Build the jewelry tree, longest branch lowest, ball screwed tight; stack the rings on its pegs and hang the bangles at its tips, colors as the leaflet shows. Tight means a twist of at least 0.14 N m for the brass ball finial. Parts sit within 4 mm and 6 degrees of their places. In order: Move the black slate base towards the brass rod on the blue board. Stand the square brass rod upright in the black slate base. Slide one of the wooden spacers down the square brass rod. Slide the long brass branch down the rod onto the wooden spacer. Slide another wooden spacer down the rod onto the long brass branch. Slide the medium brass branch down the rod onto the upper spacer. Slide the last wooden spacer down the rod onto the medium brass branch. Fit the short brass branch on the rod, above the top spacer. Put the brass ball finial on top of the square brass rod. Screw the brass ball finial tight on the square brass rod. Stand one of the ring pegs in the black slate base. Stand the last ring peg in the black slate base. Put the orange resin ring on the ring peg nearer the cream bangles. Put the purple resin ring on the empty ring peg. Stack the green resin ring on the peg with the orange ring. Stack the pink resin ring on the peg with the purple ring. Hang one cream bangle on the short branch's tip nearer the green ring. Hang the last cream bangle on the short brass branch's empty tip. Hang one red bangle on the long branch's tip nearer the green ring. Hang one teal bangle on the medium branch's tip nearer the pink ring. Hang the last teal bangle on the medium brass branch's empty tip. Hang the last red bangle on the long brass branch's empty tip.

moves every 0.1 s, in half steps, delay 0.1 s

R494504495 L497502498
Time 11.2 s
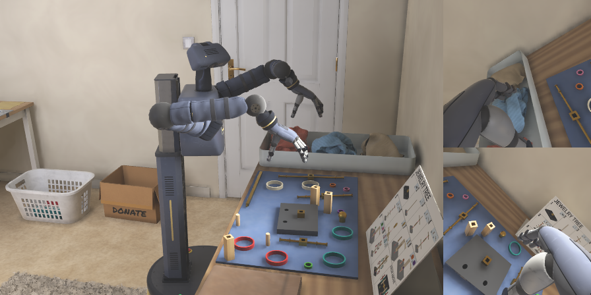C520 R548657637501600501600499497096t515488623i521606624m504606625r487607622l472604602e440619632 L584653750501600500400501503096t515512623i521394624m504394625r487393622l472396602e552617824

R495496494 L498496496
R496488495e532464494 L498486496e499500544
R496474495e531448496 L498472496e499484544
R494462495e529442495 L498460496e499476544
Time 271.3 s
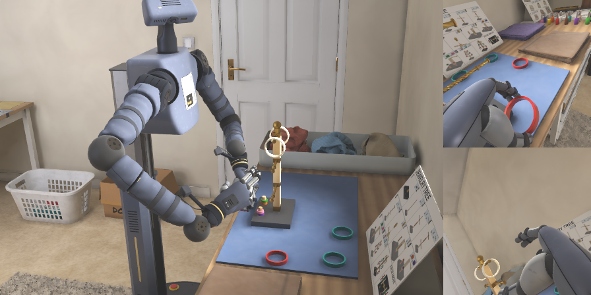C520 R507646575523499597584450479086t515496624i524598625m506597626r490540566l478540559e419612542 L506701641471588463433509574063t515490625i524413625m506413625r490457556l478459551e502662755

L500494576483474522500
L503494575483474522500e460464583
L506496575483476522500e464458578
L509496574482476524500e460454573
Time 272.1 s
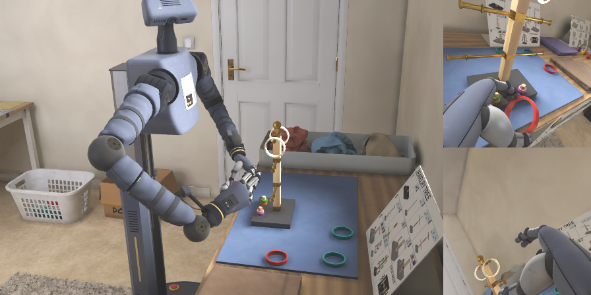C520 R507646575523499597584450479086t515496624i524598625m506597626r490540566l478540559e419612542 L509696672465561429410497543063t515490625i524413625m506413625r490457556l478459551e483646789

L539498565477480523500
L550498560476482522500
L562498554474482521500
L576498545473484522500
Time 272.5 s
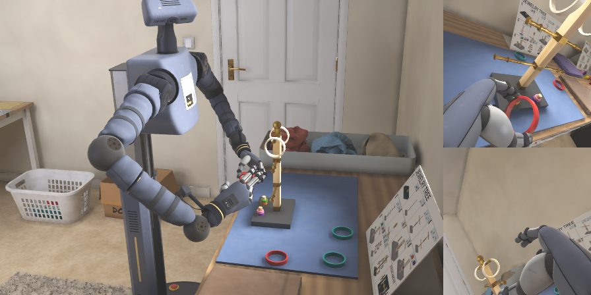C520 R507646575523499597584450479086t515496624i524598625m506597626r490540566l478540559e419612542 L519695686468542415405488530063t515490625i524413625m506413625r490457556l478459551e484636797

L589498538471488521500
L597500534470488520500
L595500530470488520500
L585500520472490517500
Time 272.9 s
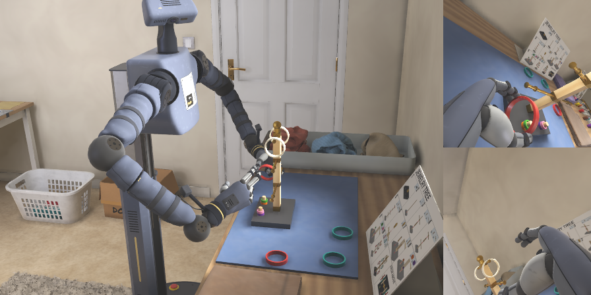C520 R507647575523499597584450479086t515496624i524598625m506597626r490540566l478540559e419612542 L539693694472517405405479524063t515490625i524413625m506413625r490457556l478459551e496631796

L571500509478492513500
L541500489486494509500
L513502472
L500502477499498502500
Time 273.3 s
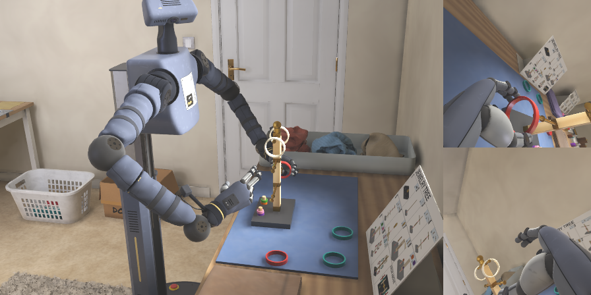C520 R507647575523499597584450479086t515496624i524598625m506597626r490540566l478540559e419612542 L552692694476500403406474523063t515490625i524413625m506413625r490457556l478459551e502635790

hold
hold
hold
L497502488
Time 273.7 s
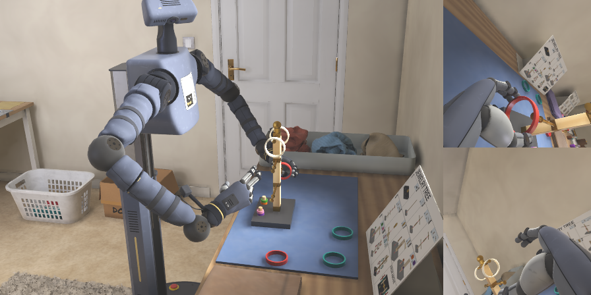C520 R507647575523499597584450479086t515496624i524598625m506597626r490540566l478540559e419612542 L551692692477500403406474522063t515490625i524413625m506413625r490457556l478459551e502636789

L492500474
L490500467498502499500
L490502470
L492506474
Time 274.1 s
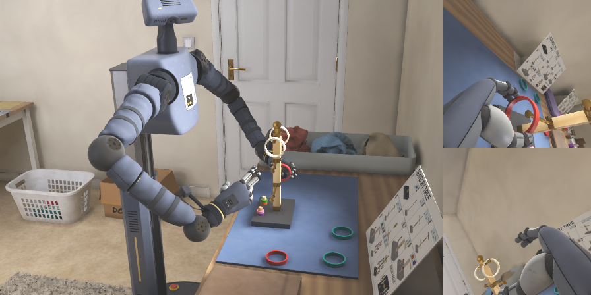C520 R507647575523499597584450479086t515496624i524598625m506597626r490540566l478540559e419612542 L550691686476499403406474523063t515490625i524413625m506413625r490457556l478459551e502638788

L493510480
L496514489
L498516496
hold
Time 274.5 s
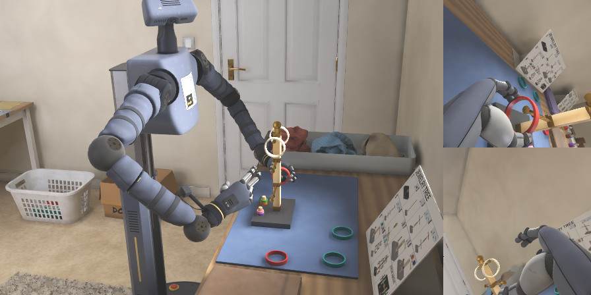C520 R507647575523499597584450479086t515496624i524598625m506597626r490540566l478540559e419612542 L549693683476499403406474523063t515490625i524413625m506413625r490457556l478459551e502641785

hold
hold
R521516509494504505500t500501500i500499500m500499500 Lt502476497i499512500m500512499
R542528517486508512500 Lt499500500i500501500m500501500
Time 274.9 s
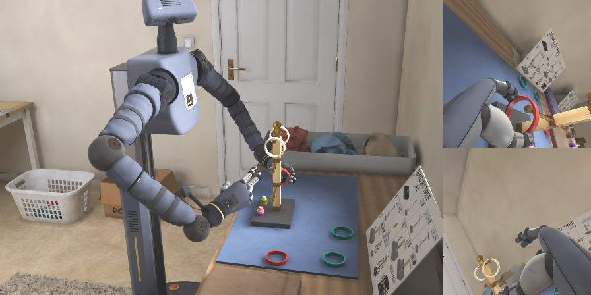C520 R507647575524499597584451479086t515496624i524597625m506597626r490540566l478540559e419612542 L548694683476499403406474523063t515490625i524413625m506413625r490457556l478459551e502641785

R559536525480512517500 Lt500501500i500498500m500499500
R570542530476514522500 Lt500502500i500497500m500497500
R574546531475514523500 Lt500502500i500496500m500496500
R574546531473516522500 Lt501509499i500493500m500492500r500501502l500501501
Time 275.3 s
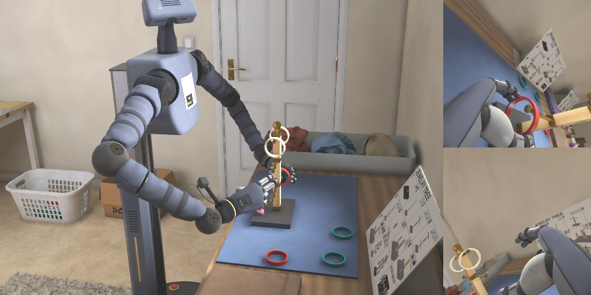C520 R521656581530518594589460479084t515497624i524596625m506597626r490540566l478540559e421616542 L549694683476500403406474523069t514494625i524410626m506410625r490457556l478459551e502641785

R573544530472518524500 Lt501513499i500490500m500488500r501503503l501503503
R573544530472516524500 Lt501510500m500492500r500501505l501502505
R573544530472516524500 Lt500504500i500499500m500499500r500501503
R571544532473516522500 L502502501i500503500m500503500r500499505l500500502
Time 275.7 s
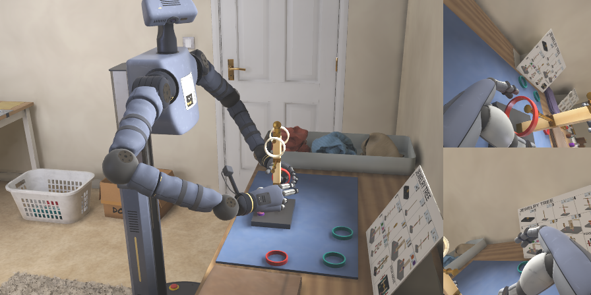C520 R537666588535541584592471476084t515497624i524596625m506597626r490540566l478540559e427622543 L548694683476500403406474523092t515506624i524400626m506399625r490459560l479461555e502641785

R564540528474516521500 L505502514t500498500r500501505l500500502
R558534526477514520500 L507504528
R555532524478512519500 L509504534r500500502
R556532522480512517500 L508502536r500500501l501500502
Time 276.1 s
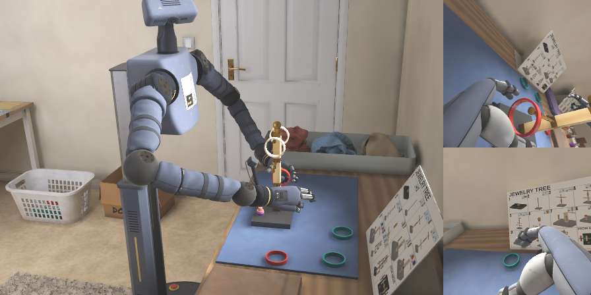C520 R551675594535561571593481470084t515497624i524596625m506597626r490540566l478540559e440623543 L549694686476500403406474523087t515504624i524403626m506402625r490460565l478461557e502640786

R557536523478514519500e588476504 L509504537
R562540527474514521500e598480514 L510504530
R567544534473514522500e611482526 L506502522l500500501
R573544533472514524500 L502502514
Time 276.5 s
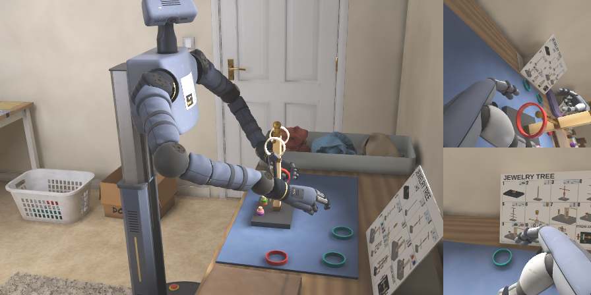C520 R565683599532577556592488463084t515497624i524596625m506597626r490540566l478540559e460619544 L551694694476499403406474523086t515504624i524403626m506402625r490460566l479461559e502637788

R575546534472514524500
R576548535473516522500
R576548535473516522500 L501502498
R572546534476514522500
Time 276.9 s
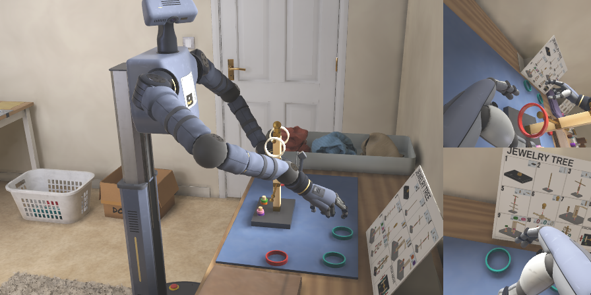C520 R579693605524589538590495456084t515497624i524596625m506597626r490540566l478540559e485618556 L551694695476500403406474523086t515504624i524403626m506402625r490460566l479461559e502636789

R563542530480512517500
R543540523484508511500
R525534514491506506500e532506547
R509522504e517500523
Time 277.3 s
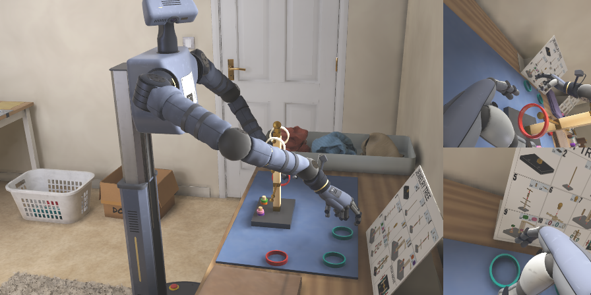C520 R593703611513597522586500448084t515497624i524596625m506597626r490540566l478540559e503621574 L552694695476499403406474523086t515504624i524403626m506402625r490460566l479461559e502636788

R503508500499500502500e504498505
L500502500
hold
R500504500
